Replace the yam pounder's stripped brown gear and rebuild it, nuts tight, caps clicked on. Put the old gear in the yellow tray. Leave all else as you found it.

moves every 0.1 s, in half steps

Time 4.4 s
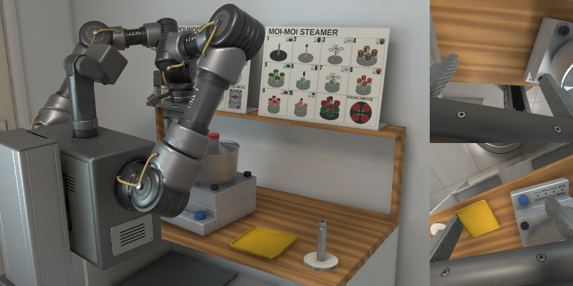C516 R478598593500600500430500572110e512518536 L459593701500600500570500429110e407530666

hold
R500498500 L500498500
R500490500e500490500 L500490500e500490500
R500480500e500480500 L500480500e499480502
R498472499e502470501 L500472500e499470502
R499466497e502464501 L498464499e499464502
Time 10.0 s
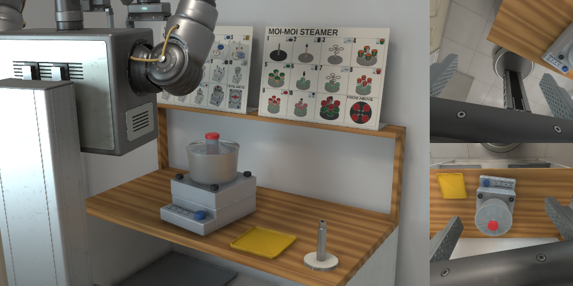C516 R457535615500600500408500539110e510455575 L398530708500600500592500461110e362467656

hold
hold
hold
R506506502499510502465
R508514507497526501500
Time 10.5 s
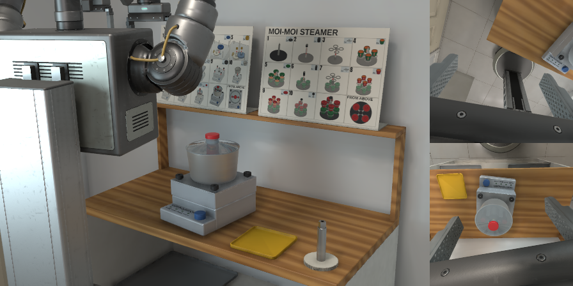C516 R457535615499600500409500542110e511455576 L398530708500600500592500461110e363467656

R514526514495548502500
R521536523493568506500
R527546530492584510500
R532552532493596512500e554548532
R534556533495602513500e559550526
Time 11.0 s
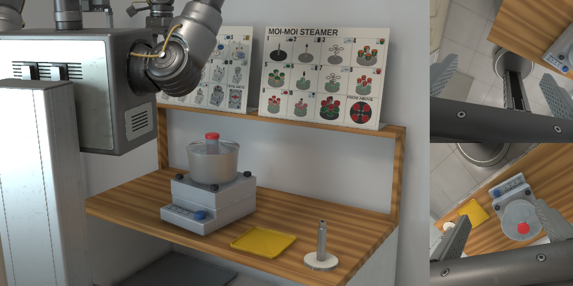C516 R463546622491600496456500590079e520464585 L398530708500600500592500461110e362467656

R532554534497600514500e559552519
R531554536501600513500e558552512
R530554538504602512500e553550506
R531552540506604513500e545546505
R535554542508602512500e536538508
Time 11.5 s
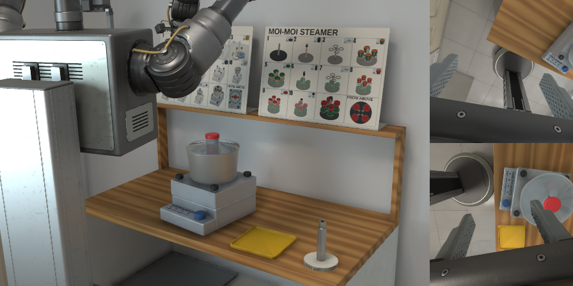C516 R470560631481598508539500592075e535478588 L398530708500600500592500461110e363467656

R538554541511604511500e521530513
R538552539512602509500e505524519
R540554540513602505500e485516533
R540554540514604501500e466510549
R543552539515604500500e444506560
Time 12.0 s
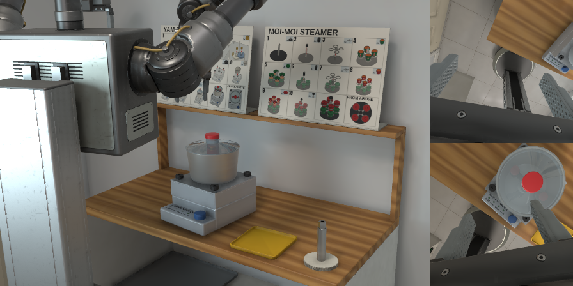C516 R483576643497594534600500509075e534484596 L398530708500600500592500461110e363467656

R544552537514602497500e428506568
R544552535514602493500e413512577
R545552533513600490500e404522580
R541546527511590489500e414530569
R535540520508578490500e428534555
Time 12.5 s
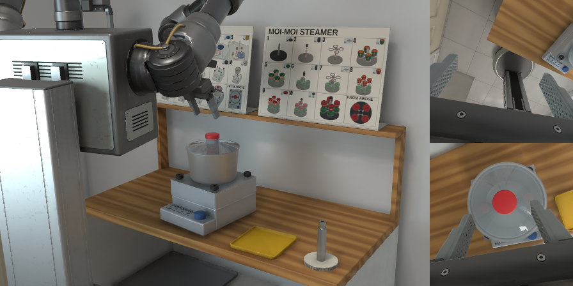C516 R494590652534589531567500426075e514490615 L398530708500600500592500461110e362467656

R523528511506558491500e440520536
R514514508504534495500e451502519
R507506503501516496500e471494508
hold
R499500497500500500500
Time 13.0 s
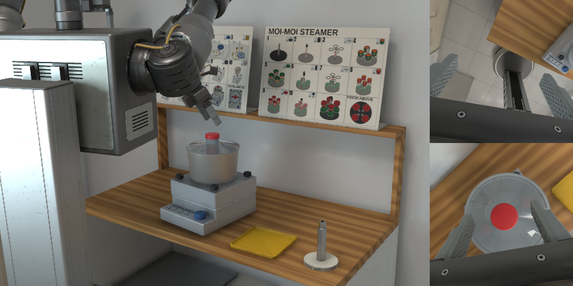C516 R498595654546586521541500409075e504492620 L398530708500600500592500461110e362467656

hold
R500502500
R502512501
R502526501
R499546502
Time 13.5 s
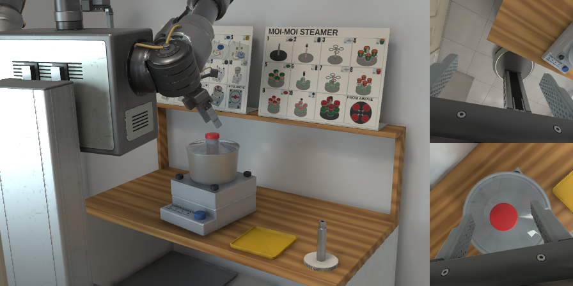C516 R498597654546587521542500409075e504494621 L398530708500600500592500461110e363467656

R501556503
R502548501
R500532500500500500460
R498516499500500500460
R498504499500500500460
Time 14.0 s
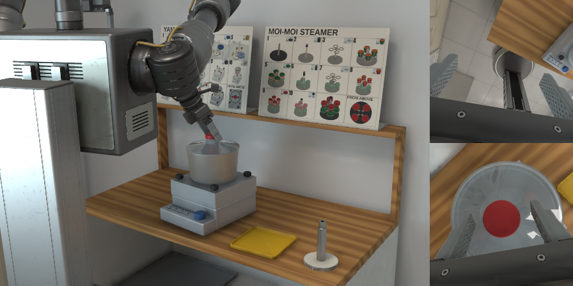C516 R498608655546587521541500409074e504503626 L398530708500600500592500461110e363467656

R499498497500500500460
R501498498500500500460
R502500501500500500460
R502500501500500500490
R500500500500500500490
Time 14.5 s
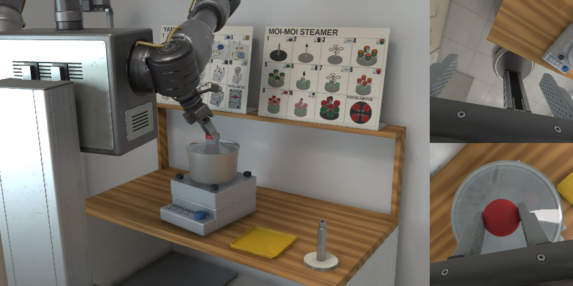C516 R498608655546587520541500409044e504503626 L398530708500600500592500461110e363467656

R500500500500500500490
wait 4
R500488500
R500474500
R503452499e504456480
R510436497e509446471
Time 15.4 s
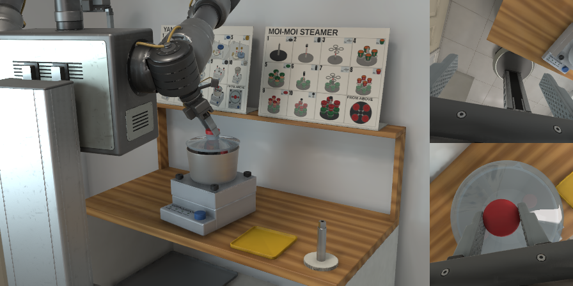C516 R499603655546587521541500409044e504498623 L398530708500600500592500461110e363467656

R533442498e531454465
R562462501e553472463
R594488501e573492462
R619510504e593514462
R632524503e611542458
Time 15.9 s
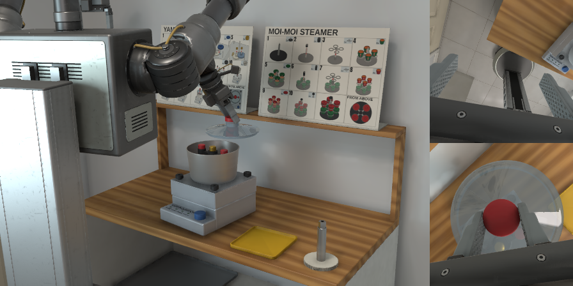C516 R518595655545587520541500409044e520493613 L398530708500600500592500461110e363467656

R631534501e611554454
R625552500e601572456
R613570502503500499500e591590461
R594592501e575606468
R577606502e557614475
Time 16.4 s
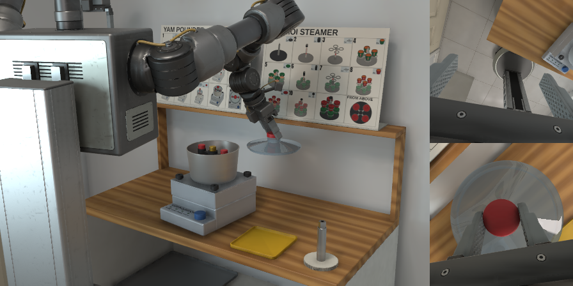C516 R550612656545587520541500409044e546515603 L398530708500600500592500461110e362467656

R566620503e546626475
R555622503e531622476
R538630498e513612488
R520628499
R506614500
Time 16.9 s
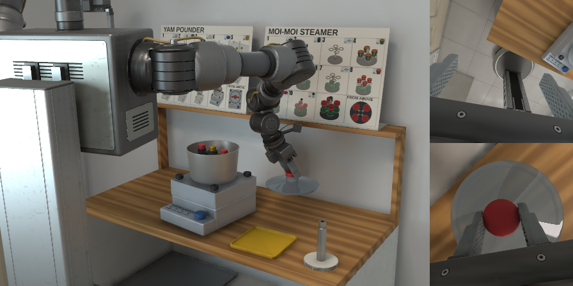C516 R563642656545587520541500409044e552545599 L398530708500600500592500461110e362467656

R497596501
R495572502
R493548501
R493530501e492532499
R496520499e499524493
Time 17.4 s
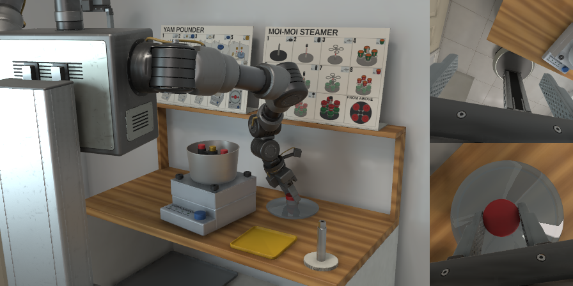C516 R563664656546587521541500409044e548559601 L398530708500600500592500461110e363467656

R500510500e500514496
hold
R497502501
hold
R500500500500500500500
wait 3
R500500500500500500522
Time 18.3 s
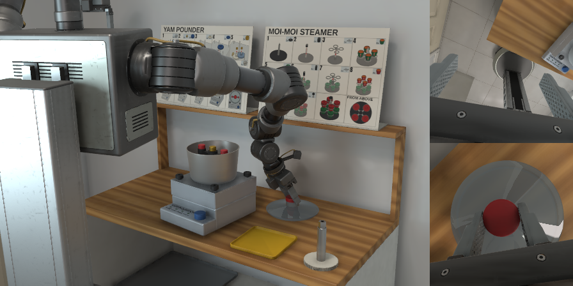C516 R563665656546586521541500409044e548560600 L398530708500600500592500461110e363467656

hold
hold
hold
R500500500
hold
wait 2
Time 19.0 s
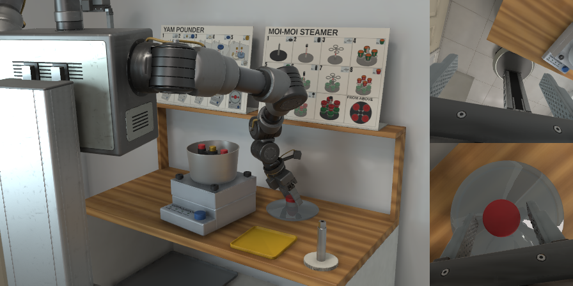C516 R563665656546586521541500409066e548561600 L398530708500600500592500461110e363467656

R499486502
R497470501499498502484
R496448500499488504500
R489430500497474507500
R471410502493452512500
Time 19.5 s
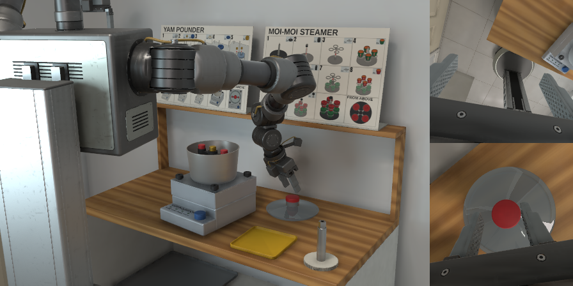C516 R561652656539589525554500416050e553552597 L398530708500600500592500461110e363467656

R449394503488432515500
R432386503484422513500e529406466
R422388501482420512500e514404475
R418390500480418512500
R417394497477420508500
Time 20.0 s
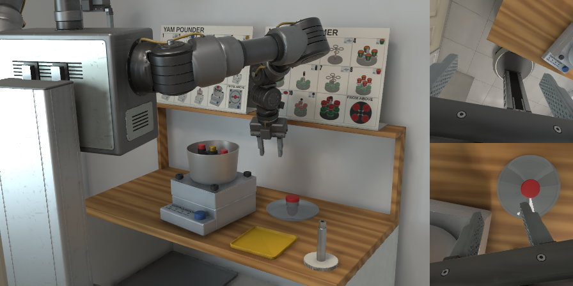C516 R545625657511595529594499466050e560528588 L398530708500600500592500461110e362467656

R403406496476416506500
R390426495476412501500
R377456494475414497500
R371480494476416495500e420456582
R377494494480426492500e414468582
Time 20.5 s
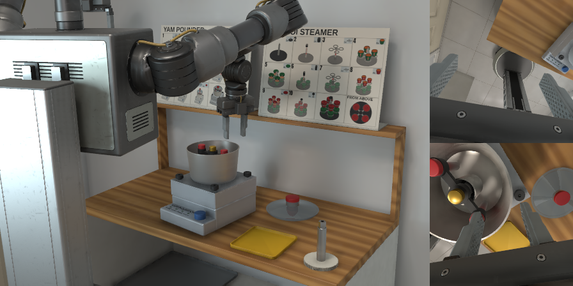C516 R512608655496600507587499550050e546512601 L398530708500600500592500461110e363467656

R396500497484438491500
R426502496490456494500
R457500496493472495500
R482500497
hold
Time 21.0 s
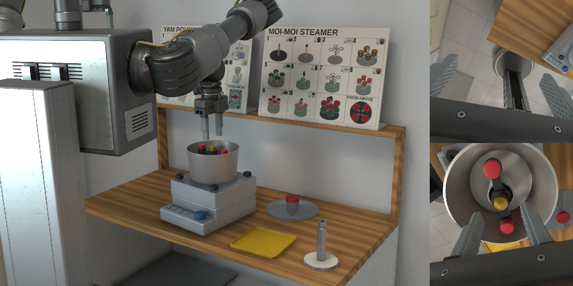C516 R497608654501600500568500573050e532509613 L398530708500600500592500461110e363467656

R500500500499500502500
R500500500
hold
R500502500
R500508500
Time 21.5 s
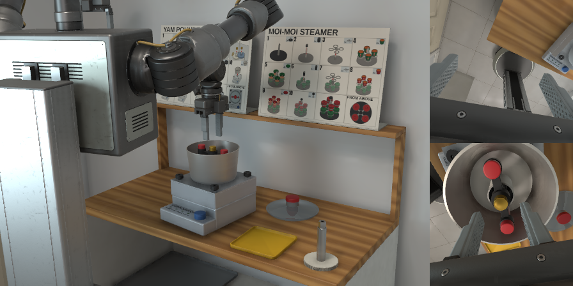C516 R497609654500600499568501573050e532509613 L398530708500600500592500461110e363467656

R500518500
R500534500
R499542502
R497536501
R500524500503500499460
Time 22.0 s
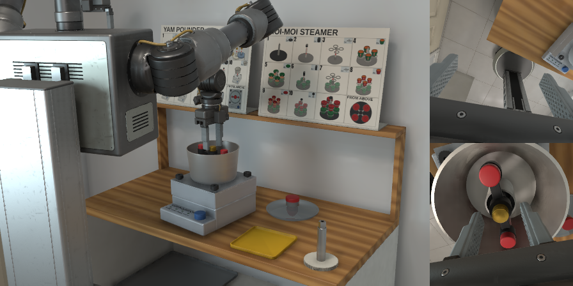C516 R497617655500600499568500573050e532515616 L398530708500600500592500461110e363467656

R501512498503500499460
R501502498500500500460
R498500499500500500462
R500500500
hold
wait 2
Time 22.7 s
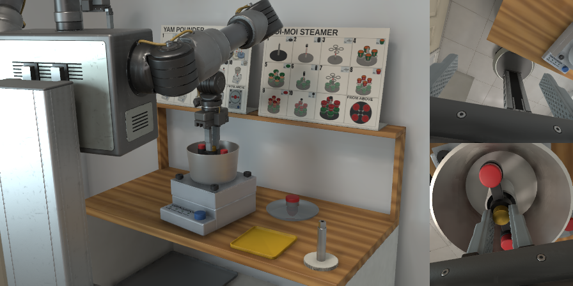C516 R497618654500600500568500573021e532516616 L398530708500600500592500461110e363467656

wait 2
R502488501
R502476501
R500466500
R503462499
R511454494500508500500
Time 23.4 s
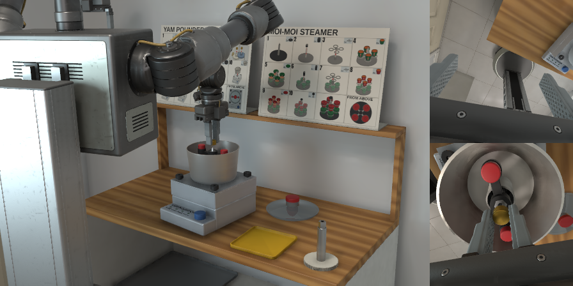C516 R497612654500600500568500573021e533512614 L398530708500600500592500461110e363467656

R526454484500520500500
R554478468499538502500e542484459
R581506455499556502500
R599530445500568500500
R604548438500572500500
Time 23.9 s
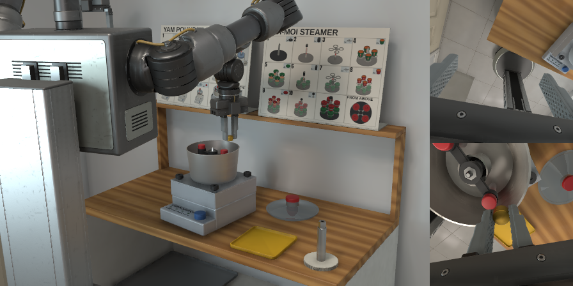C516 R514609645500600500592500539021e546511601 L398530708500600500592500461110e362467656

R601564441500570500500
R592578446498566499500
R581590453498558499500
R573598458501554498500
R573604458501552498500e534580451
